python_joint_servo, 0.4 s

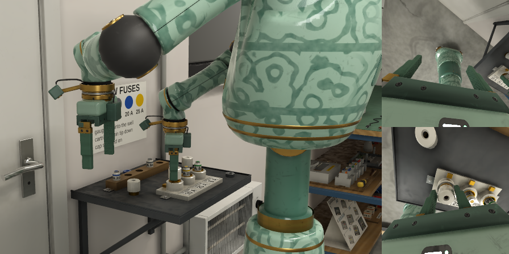R joints 27 40 -71 96 64 -83 -111, 309 -215 960, 1 0 -100, 19 -98 1, 43. L joints 49 33 -74 100 89 -106 97, 386 143 1096, 0 0 -100, 0 -100 0, 110. Torso joints 628. Base. Camera -5 1125 1369, 19 -96 -20, -98 -20 1
right.servo_j([0.468, 0.704, -1.244, 1.671, 1.112, -1.457, -1.929])
right.gripper.move(0.043)
left.servo_j([0.857, 0.579, -1.300, 1.752, 1.552, -1.850, 1.690])
left.gripper.move(0.110)
torso.move(0.628)
base.move(0.000, 0.000, 0.000)

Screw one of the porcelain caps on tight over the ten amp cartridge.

right.servo_j([0.494, 0.704, -1.275, 1.663, 1.127, -1.446, -2.240])
right.gripper.move(0.024)
left.servo_j([0.856, 0.579, -1.300, 1.750, 1.551, -1.848, 1.688])
